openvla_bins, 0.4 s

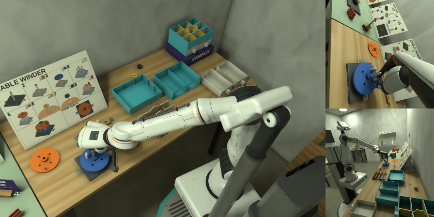R -283 166 1215, -8 32 95, -98 -19 -2, 0, tips 20 53 176, 23 82 177, 9 64 89, -14 61 79, -31 59 72. Base. Camera 1913, 7 -64 -77

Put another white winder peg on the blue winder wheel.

128 132 132 130 127 129 0 128 128 128 128 128 128 128 128 128 128 128 128 128 128 128 128 128 128
